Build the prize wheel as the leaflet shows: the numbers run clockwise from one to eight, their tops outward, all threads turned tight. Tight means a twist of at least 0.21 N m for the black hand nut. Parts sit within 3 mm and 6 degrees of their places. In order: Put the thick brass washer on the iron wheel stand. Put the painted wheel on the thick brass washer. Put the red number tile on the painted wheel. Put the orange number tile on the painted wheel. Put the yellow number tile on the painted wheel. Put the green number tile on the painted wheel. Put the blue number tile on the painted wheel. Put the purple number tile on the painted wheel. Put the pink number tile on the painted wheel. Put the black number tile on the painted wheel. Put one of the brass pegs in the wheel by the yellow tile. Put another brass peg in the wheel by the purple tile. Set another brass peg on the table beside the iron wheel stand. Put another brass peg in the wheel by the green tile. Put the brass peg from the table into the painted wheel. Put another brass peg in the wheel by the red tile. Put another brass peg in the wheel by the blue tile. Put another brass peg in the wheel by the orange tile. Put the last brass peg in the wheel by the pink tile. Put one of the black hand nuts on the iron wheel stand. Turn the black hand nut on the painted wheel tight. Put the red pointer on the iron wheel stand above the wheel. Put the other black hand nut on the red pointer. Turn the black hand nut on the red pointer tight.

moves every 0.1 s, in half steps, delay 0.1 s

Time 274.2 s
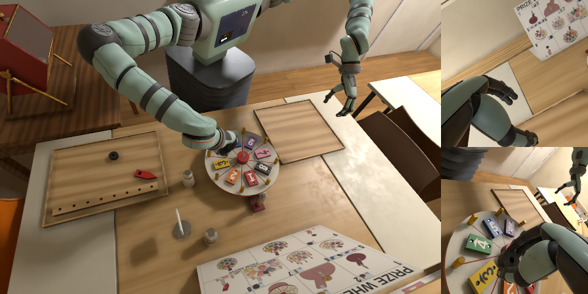C556 R515638341499600501578500562023t514521604i519557605m504557605e438569361 L609626383474596487459501591058t513496604i518426605m504426605e626564480

R581516521499432498500e600550457
R554536516499454498500e574552471
R527544509500476500500e547534485
R509528506500490500500
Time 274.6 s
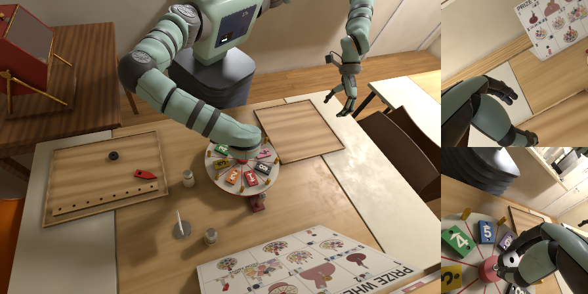C556 R530643345499600501545499589023t514521604i519557605m504557605e458578352 L609626383473596487459501591058t513496604i518426605m504426605e626564480

hold
hold
hold
R500504500498500497500
R501508502499500494500
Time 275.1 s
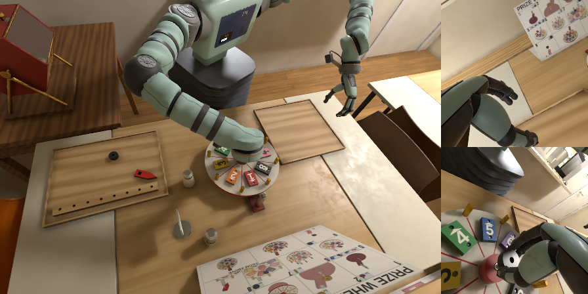C556 R530645345499600501542499591023t514521604i519557605m504557605e461580351 L609626383473596487459501591058t513496604i518426605m504426605e626564480

R499510503
R499512503
R501516502
R501518502
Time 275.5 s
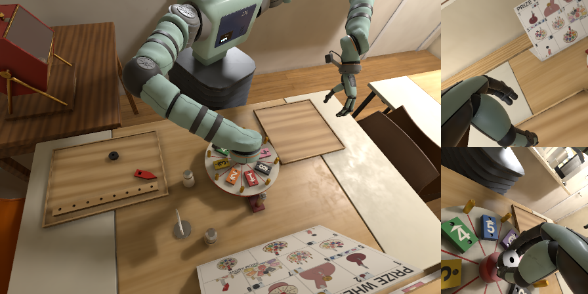C556 R531647345502600501542499591023t514521604i519557605m504557605e460581351 L609626383473596487459501591058t513496604i518426605m504426605e626564480

R499512503
hold
hold
R498502504499522503500t501525491i498482494m500492497
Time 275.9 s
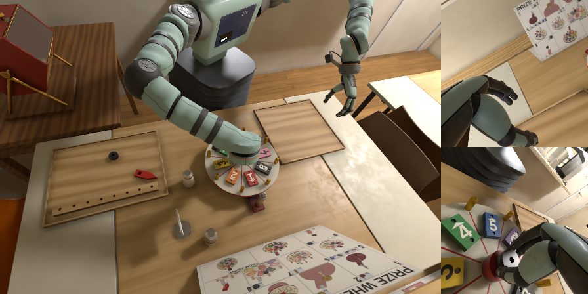C556 R531649345502600501542499591023t515521604i519557605m504556605e461582351 L609626383474596487459501591058t513496604i518426605m504426605e626564480

R496500505498548504500t500523493i498484495m500493498
R498500504499578503500t500521493i498485495m500494498
R498502504500602500500t501520494i498486496e440466521
R498502501500608500500t502520494i499487496
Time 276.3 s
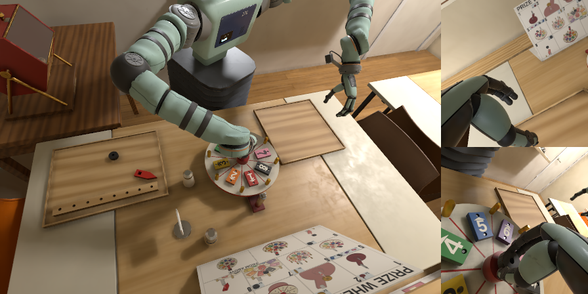C556 R530649346499600500577501564024t513520604i518556605m504556605e454579352 L609626383473596487459501591058t513496604i518426605m504426605e626564480

R498502501498606501500t502519495i499488497
R498502501499594498500t502518495m500494498
R499502503501576497500
R499502503502568499500
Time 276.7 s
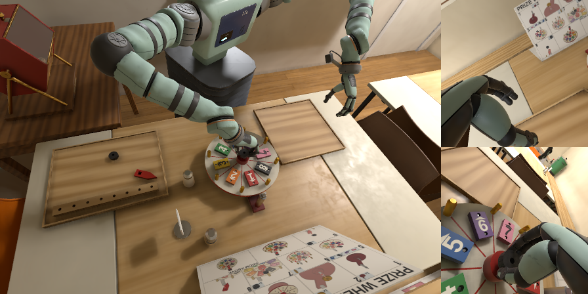C556 R531649346499600500600501495024t513520604i517557605m504557605e445571357 L609626383473596487459501591058t513496604i518426605m504426605e626564480

R500502504500572500500i500488496
R499502503497584499500t502517495e505524492
R501502502497596499500
R500502500499606498500
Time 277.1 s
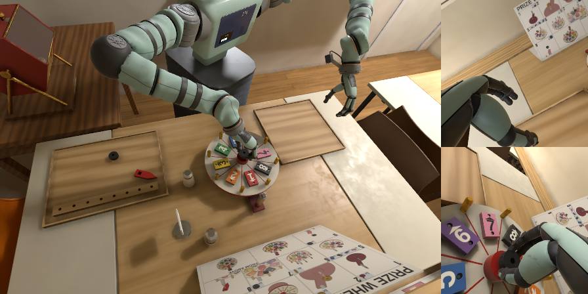C556 R531649346499600501581501441024t512521604i517557605m503557605e445572357 L609627383473596487459501591058t513496604i518426605m504426605e626564480

R500502500499612498500
R500502500498614501500
R501500502498606501500
R501500502497566502500
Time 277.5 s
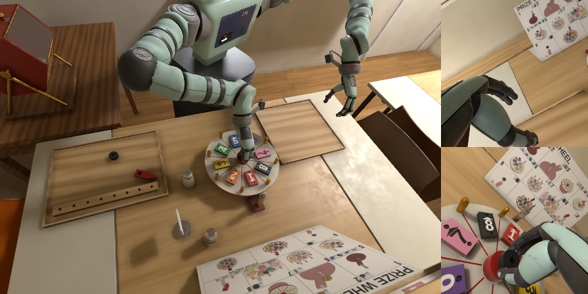C556 R531649345501600501511501401024t513520604i517557605m503557605e459576352 L609626383474596487459501591058t513496604i518426605m504426605e626564480

R501500502497524502500
hold
hold
R500500500t502513497i499491498m501496499
R502500499500496500500t501504499i500497499m500499499
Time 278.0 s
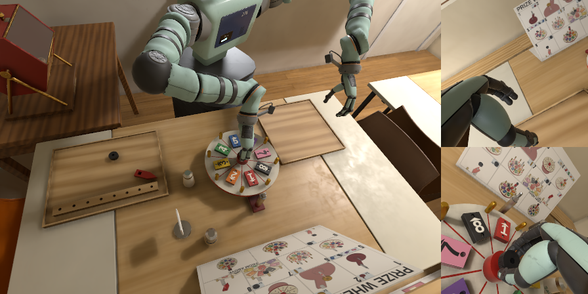C556 R531649345500600500491500400024t513520604i517557605m503557605e467576350 L609626383474596487459501591058t513496604i518426605m504426605e626564480

R502500499500488500500t500499500i500501500m500501500
R501500502500476500500i500502500
R499502503500456500500t500499500i500502500m500502500
R499502503500434500500t500499500i500503500m500502500
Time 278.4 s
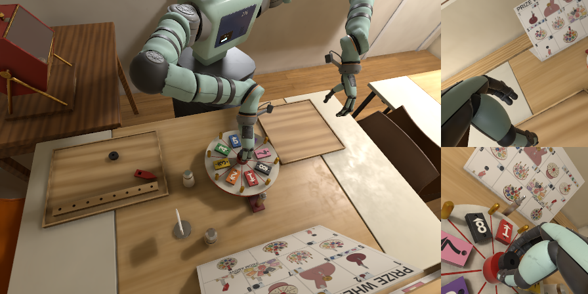C556 R531649345500600500501500400028t512518604i517558605m503558605e465577351 L609626383473596487459501591058t513496604i518426605m504426605e626564480

R498502504502412499500t500495500i500506500m500506500
R498502504502396499500m500506500e419484524
R497500502502392499500
R495500503502396499500t500499500
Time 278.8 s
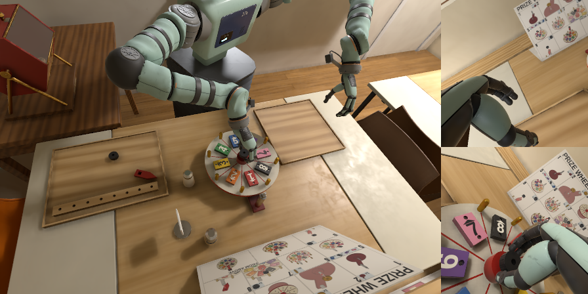C556 R531649346499600501559501419036t512515604i517563605m503563605e450576354 L609626383473596487459501591058t513496604i518426605m504426605e626564480

R497500502501408497500
R497500499501420497500
R499500498501426497500
R499500498502424499500e505522492
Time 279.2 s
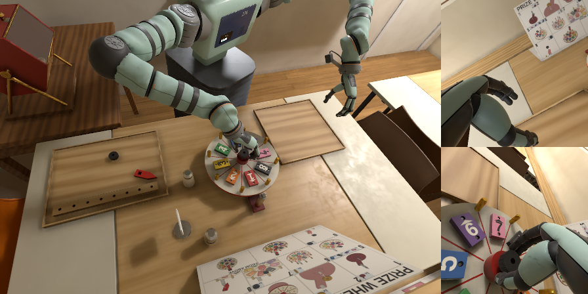C556 R531649346498600500597502477039t512513604i517565605m503565605e443573357 L609626383473596487459501591058t513496604i518426605m504426605e626564480

R498500501502416499500
R499500503502408499500
R499500503502398499500
R499500503502390499500
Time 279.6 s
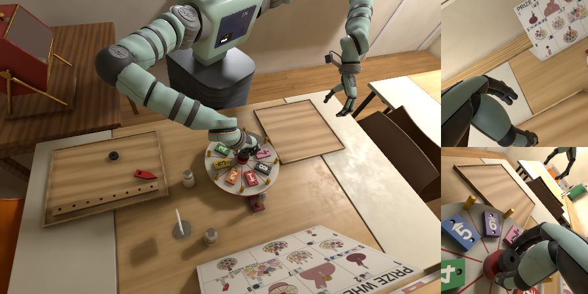C556 R530649345499600499592501538039t512513604i517565605m503565605e446578355 L609626383474596487459501591058t513496604i518426605m504426605e626564480

R499500503502388499500
R498502501501388502500i501500500
R500502500499388503500e595518486
R500500500499402503500e583518494
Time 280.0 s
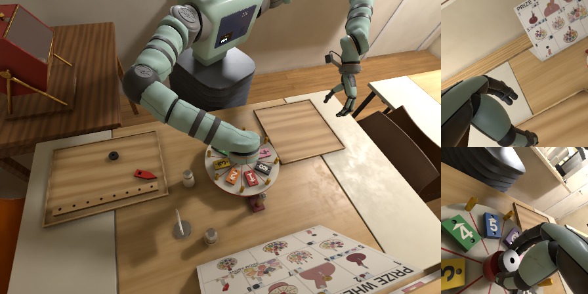C556 R530649345501600500534500594039t512513604i517565605m503565605e461587350 L609626383474596487459501591058t513496604i518426605m504426605e626564480

R500500500499444503500
hold
hold
R498500501498500501500
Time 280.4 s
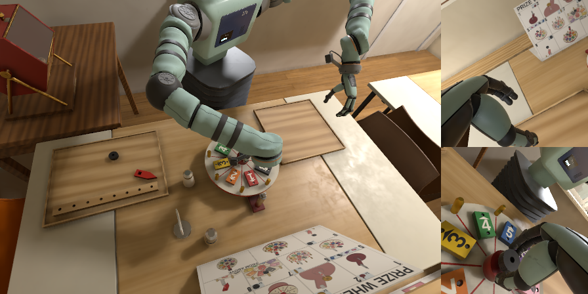C556 R530649345500600501489499599039t512513604i518565605m503565605e472589350 L609626383473596487459501591058t513496604i518426605m504426605e626564480

R499500503t500504500i500497500m500496500
Rt500505500i500496500m500495500
Rt500505500i500496500m500495500
Rt500505500i500496500m500495500
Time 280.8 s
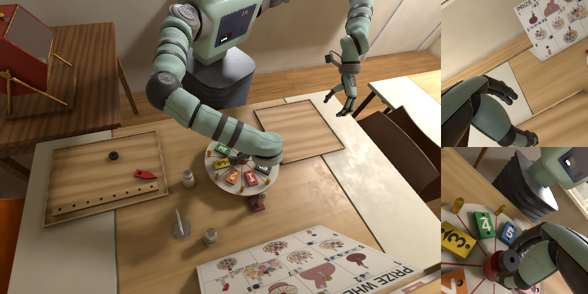C556 R530649345500600500489500599034t513516604i518562605m503562605e472589349 L609626383473596487459501591058t513496604i518426605m504426605e626564480

Rt500504500i500496500m500495500
Rt500504500i500501500m500499500
Rt500500499i499500500m500499500
Rt500506499i499496500m500497499
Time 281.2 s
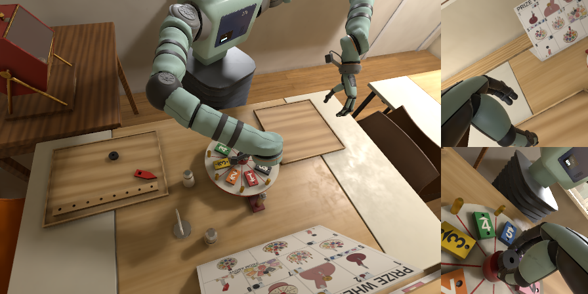C556 R530649345500600500489500599028t513520605i518561605m503560606e472589349 L609626383473596487459501591058t513496604i518426605m504426605e626564480

Rt501512497i499491498m500494498
Rt501516496i500489497m500493497
R498502501500506500500
R497502502500526500500t501512497i500492498m501494498
R497500502500550500500t501510498i500493499m501495499
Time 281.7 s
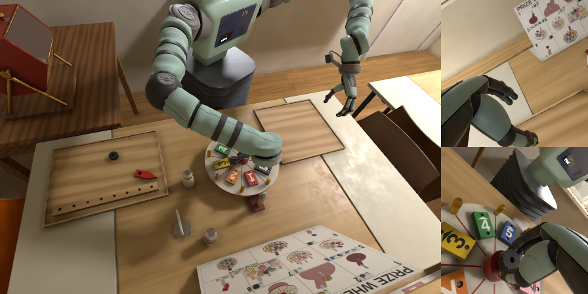C556 R530649345500600500493500600024t512522604i518558605m503558605e471589349 L609626383473596487459501591058t513496604i518426605m504426605e626564480

R498500504500578500500t502512497
R498502504500596500500t503514496i499492498
R498502504499602498500t504516496i499491498m500494499
R498500504499604498500m500494498
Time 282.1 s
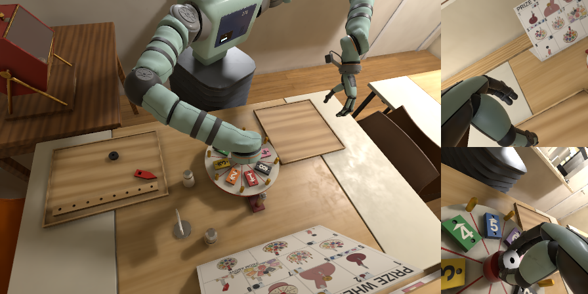C556 R530649345499600500551501586024t511521604i518558605m504558605e459587351 L609626383473596487459501591058t513496604i518426605m504426605e626564480

R499502503500606500500e432464523
R499502503500602500500
R499502503499594498500
R499502503499588498500
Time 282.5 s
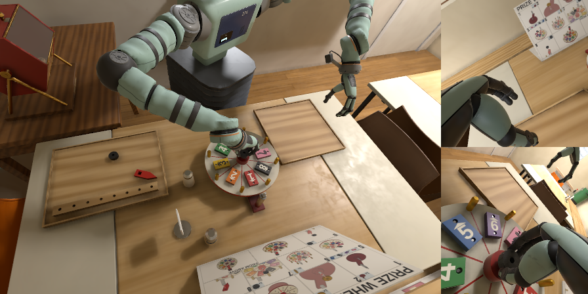C556 R530649345498600500597502526024t512521604i518558605m503557605e445581355 L609626383473596487459501591058t513496604i518426605m504426605e626564480

R498502504501584497500
R499502503501580497500
R500502504500582500500
R501502502498592501500
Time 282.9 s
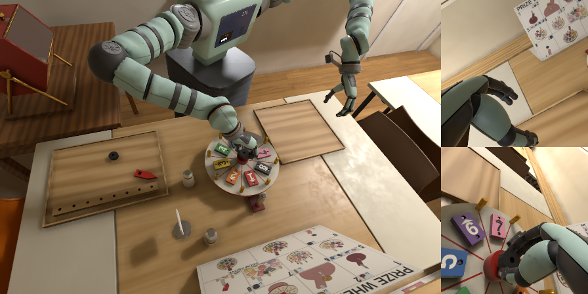C556 R530649346499600501594502465024t512522604i518558605m503558605e441576358 L609626383473596487459501591058t513496604i518426605m504426605e626564480

R503502501497600499500e544516480
R501502502496604498500
R503502501497606499500
R502502499498604501500
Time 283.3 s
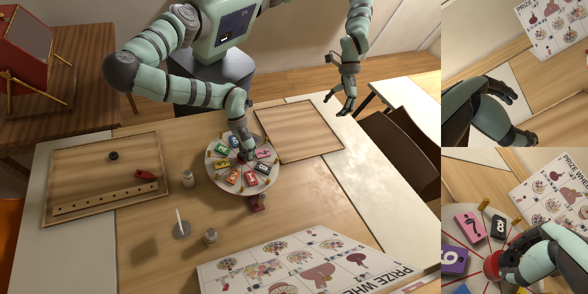C556 R531649346500600501544501410024t512522604i518558605m503558605e449580354 L609626383474596487459501591058t513496604i518426605m504426605e626564480

R502500499498594501500e587504482
R502500499497556502500
R502500499497518502500
R500500500
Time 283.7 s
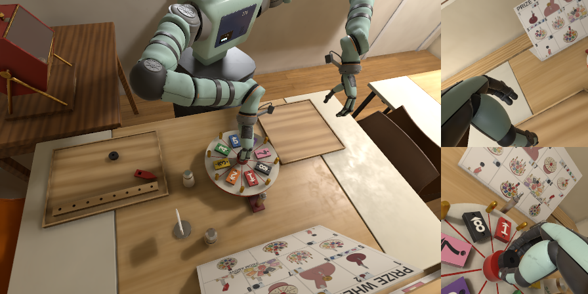C556 R531649345500600501492501400024t512521604i518558605m503557605e464581350 L609627383473596487459501591058t513496604i518426605m504426605e626564480

hold
Rt503512497i500493498m500496499
Rt501503500i500498500m500499500
R502500499500496500500t500499500i500501500m500501500
R503500501500486500500t500499500i500502500m500501500
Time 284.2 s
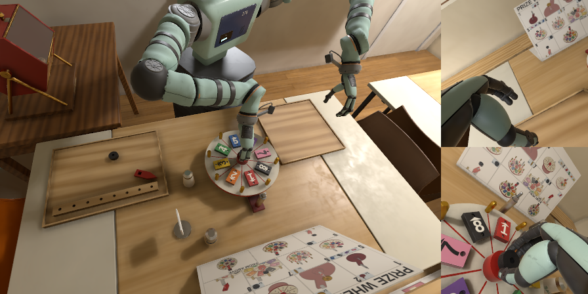C556 R531649345500600500491500400025t512521605i518558605m503557605e465581350 L609626383473596487459501591058t513496604i518426605m504426605e626564480

R501502502500474500500t500499500i500502500m500502500
R501502502500454500500t500498500i500503500m500502500
R499502503500432500500t501494500i500506500m500506500
R497500502500410500500i500505500
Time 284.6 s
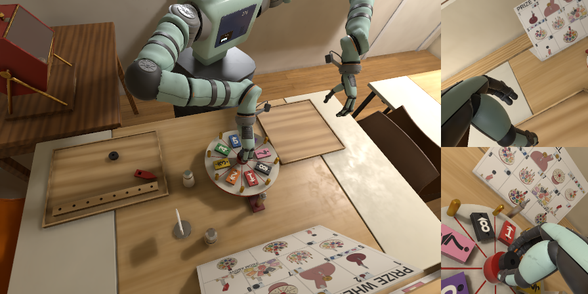C556 R531649345500600501512501401030t511518605i518560605m503560605e460582351 L609626383473596487459501591058t513496604i518426605m504426605e626564480

R497500502501396497500
R497500502501394497500t501499500
R497502502502396499500
R497502502502404499500
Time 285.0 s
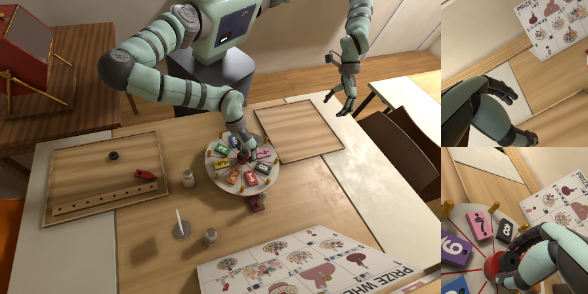C556 R531649346499600500575501434040t512513605i518565605m503565605e444579356 L609626383473596487459501591058t513496604i518426605m504426605e626564480

R498498501501414497500m501500500
R497500499501420497500
R499500498502416499500
R500500500502408499500
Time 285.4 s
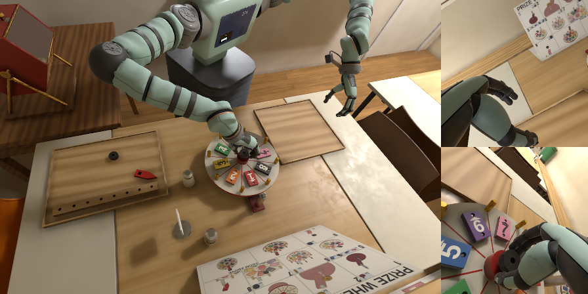C556 R530649346499600500600501496039t513513605i518565605m504565605e442577357 L609626383473596487459501591058t513496604i518426605m504426605e626564480

R499500503503400498500
R499500503502394499500
R499500503502388499500
R499500503503388501500
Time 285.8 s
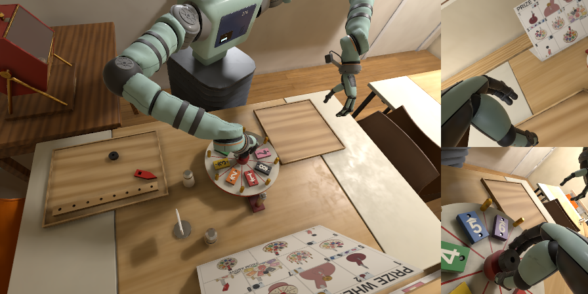C556 R530649345500600499577501564039t513513605i518565605m504565606e450584353 L609626383474596487459501591058t513496604i518426605m504426605e626564480

R500500500501388502500e594522482
R500500500498388501500
R501500502498420501500
R501500502499466503500
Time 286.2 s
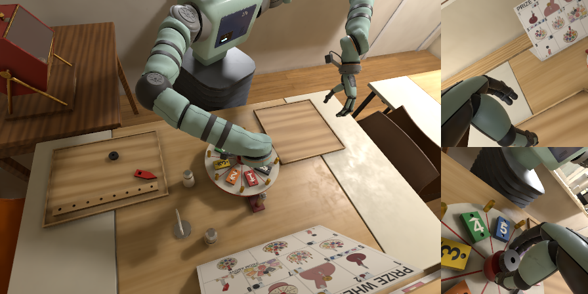C556 R530649345501600500503500600039t513513605i518565605m504565606e467590350 L609627383473596487459501591058t513496604i518426605m504426605e626564480

R498500501
hold
Rt500502500i500498500m500498500
Rt500505500i500495500m500495500
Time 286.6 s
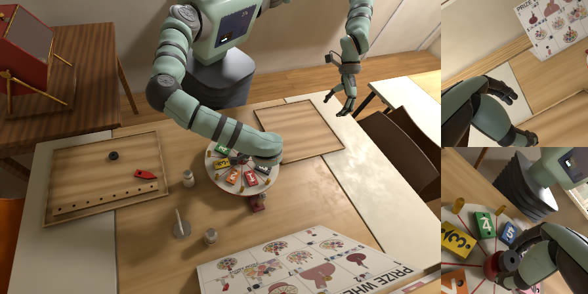C556 R530649345500600500488500599039t513513605i518565605m504565606e471590349 L609626383474596487459501591058t513496604i518426605m504426605e626564480

Rt500505500i500495500m500495500
Rt500505500i500494500m500495500
Rt500505500i500494500m500494500
Rt500505500i500499500m500494500
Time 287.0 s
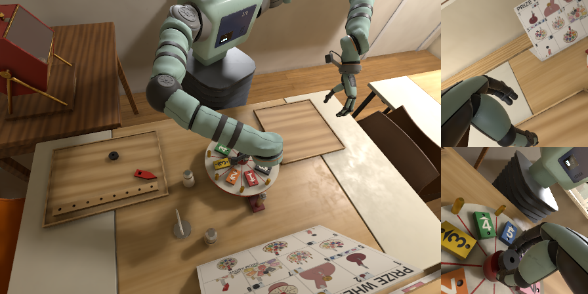C556 R530649345500600500488500599030t513518605i518561606m504560606e471590349 L609626383473596487459501591058t513496604i518426605m504426605e626564480

Rt500505500m500500499
Rt500505499i500494499m500498499
Rt501511497i499490498m500495498
Rt501516495i499486496m500492497
hold
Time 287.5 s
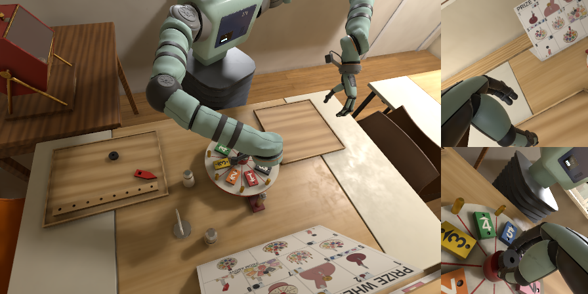C556 R530649345500600500488500599025t513521605i518559606m504559606e471590349 L609626383473596487459501591058t513496604i518426605m504426605e626564480

R498502501500516500500t501516495i499487496
R497500502500538500500m500493498
R498500504500566500500
R498500504499588498500e428484509
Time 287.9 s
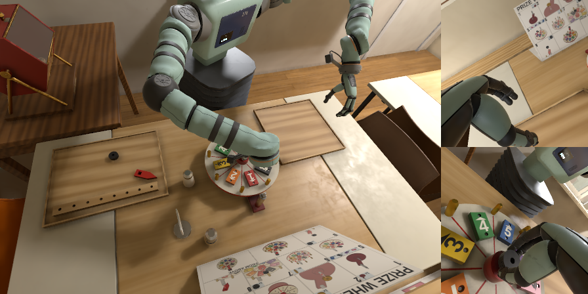C556 R530649345499600500502500600024t512522604i518558605m503558605e468590350 L609626383473596487459501591058t513496604i518426605m504426605e626564480

R499500503499600498500
R499500503500606500500
R498500501500606500500
R498502501499604498500e438458524
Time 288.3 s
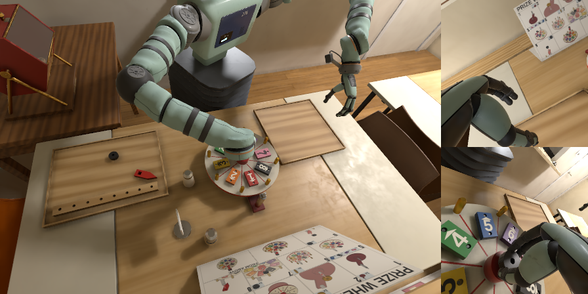C556 R530649346499600500567501574024t512521604i518557605m503558605e452586352 L609626383473596487459501591058t513496604i518426605m504426605e626564480

R498502501499598498500
R498502501499590498500
R498502501499584498500
R498502501501582497500
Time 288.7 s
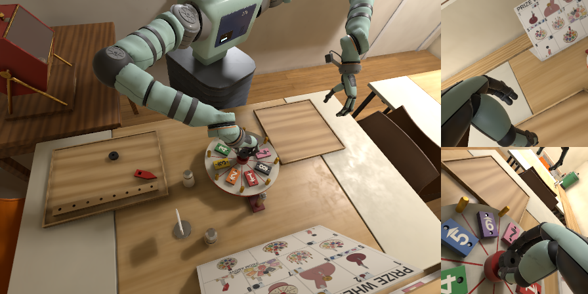C556 R530649346498600500600502510024t513521604i518558605m503558605e443578357 L609626383473596487459501591058t513496604i518426605m504426605e626564480

R498502501501580497500
R498502501500588500500
R500500500498598501500
R500500500497604499500
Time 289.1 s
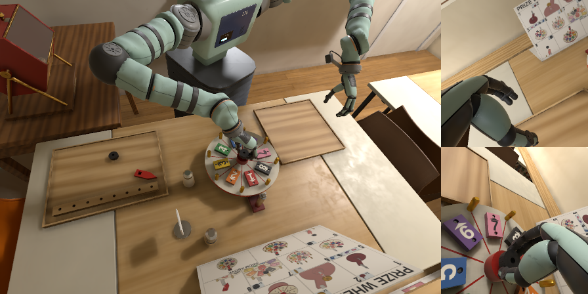C556 R531649346499600501586502450024t513522604i518558605m503558605e442578357 L609626383473596487459501591058t513496604i518426605m504426605e626564480

R500500500497604499500
R499500498497604499500e583518475
R499500498498604501500
R500500500497578502500
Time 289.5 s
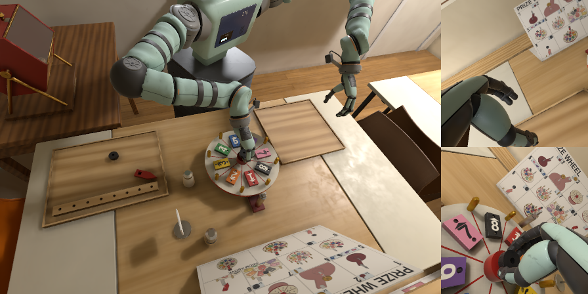C556 R531649345501600501526501403024t514521604i518558605m503558605e455582352 L609626383473596487459501591058t513496604i518426605m504426605e626564480

R500500500497536502500
hold
hold
Ri500490498
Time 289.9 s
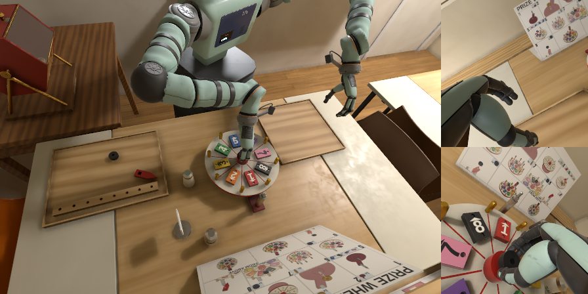C556 R531649345500600500491500400024t513521604i518557605m503557605e464583350 L609626383473596487459501591058t513496604i518426605m504426605e626564480

R500500500500498500500t500508498i500495499m500497499
R501500502500496500500t500499500i499500500m500501500
R501500502500488500500i500501500
R501500502500476500500t500499500i500502500m500502500
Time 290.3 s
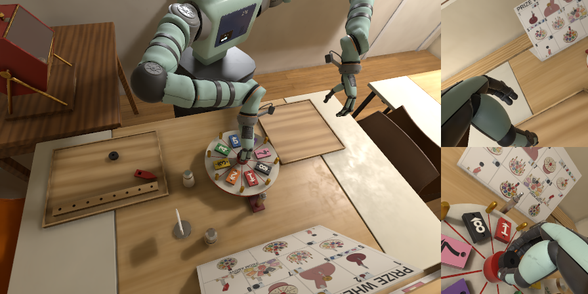C556 R531649345500600500492500400025t513520604i518557605m503558605e464583350 L609626383473596487459501591058t513496604i518426605m504426605e626564480

R499502503500456500500t500498500i500503500m500502500
R497502502500434500500t500497500i500504500m500504500
R497502502500412500500t500494500i500505500m500506500
R497502502502396499500i500504500e424472526
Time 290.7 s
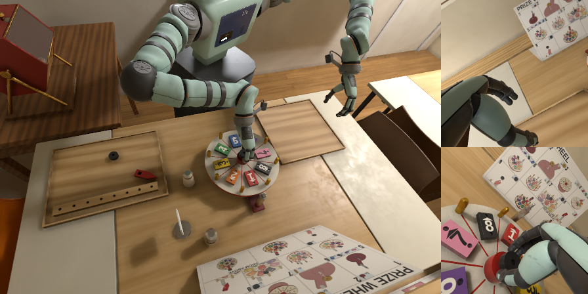C556 R531649345499600500525501403031t513517604i518560605m503560605e456583352 L609626383473596487459501591058t513496604i518426605m504426605e626564480

R498500504502392499500t500497500i500503500
R498500504502396499500
R497500502501404497500
R496500500501414497500t500501500
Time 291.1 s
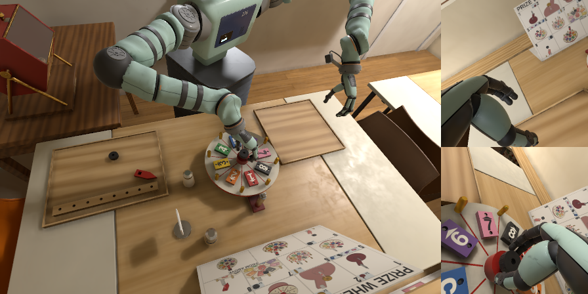C556 R531650346498600500586502449040t513513604i518564605m503565605e443578356 L609626383473596487459501591058t513496604i518426605m504426605e626564480

R497500499501420497500
R500500500502414499500e511522491 Le500502500
R500500500502406499500
R499500503503398498500
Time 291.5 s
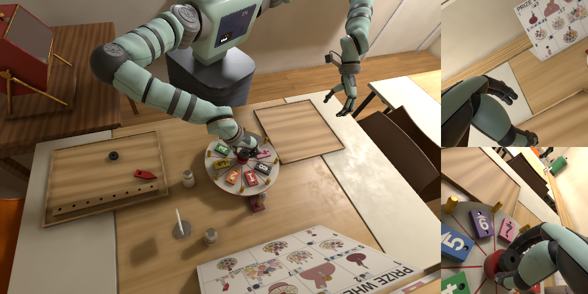C556 R530650345498600499599502511039t513514604i518565605m503565605e442579357 L609626383473596487459501591058t513496604i518426605m504426605e626564480

R499500503503390498500
R501500502503388501500
R501500502501388502500
R501500502501388502500e596520483
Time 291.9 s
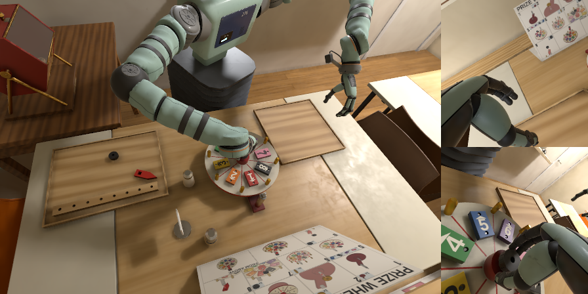C556 R530649345500600500562500579039t513514604i518565605m503565605e453588352 L609626383474596487459501591058t513496604i518426605m504426605e626564480

R498500501501388502500
R498500501500420500500
R501502502498466501500
hold
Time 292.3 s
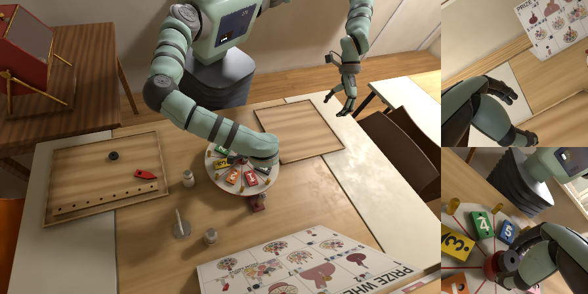C556 R530649345501600500492500600039t513514604i518565605m503565605e470591350 L609627383473596487459501591058t513496604i518426605m504426605e626564480

hold
Rt500501500i500499500m500499500
Rt500505500i500495500m500495500
hold
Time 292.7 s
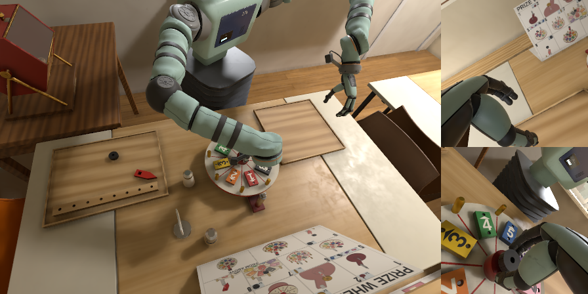C556 R530649345500600500488500599038t513514604i518564605m503565605e471591350 L609626383473596487459501591058t513496604i518426605m504426605e626564480

Rt500505500i500495500m500495500
Rt500504500i500495500m500495500
Rt500504500i500495500m500495500
Rt500499500i500499500m500495500
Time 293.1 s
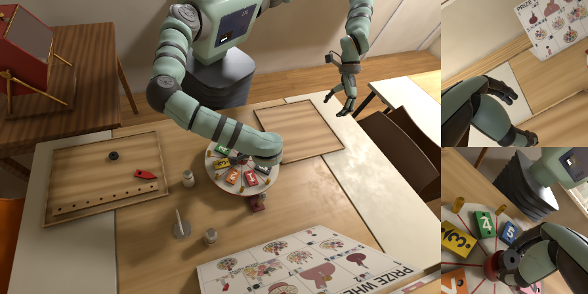C556 R530649345500600500488500599027t513519605i518559606m503559605e471591350 L609626383473596487459501591058t513496604i518426605m504426605e626564480

Rt500504499i500496499m500499499
Rt500510498i500493498m500498499
Rt501515496i500490497m501496498
hold
R498500501500516500500t500514496i499490497m500494498
R497500502500538500500i499489497m500494498
R498500504500564500500t501514496
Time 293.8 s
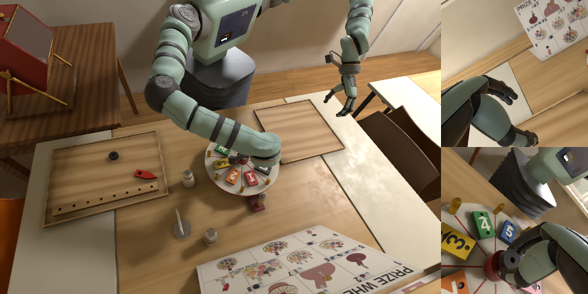C556 R530649345500600500497500600024t513521604i518558605m503558605e470591350 L609626383473596487459501591058t513496604i518426605m504426605e626564480

R498500504500588500500t502515496i499489497e430484508
R498500504500602500500
R499500503500604500500t503516496
R499500503499604498500
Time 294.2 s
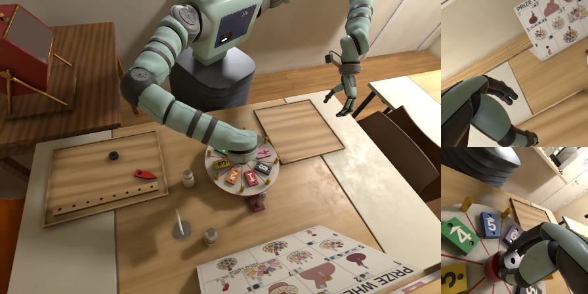C556 R530650346499600500560501580024t512521604i518557605m503558605e456588351 L609626383473596487459501591058t513496604i518426605m504426605e626564480

R499500503499604498500
R499500503499598498500e454458521
R498500501499590498500
R498502501501586497500
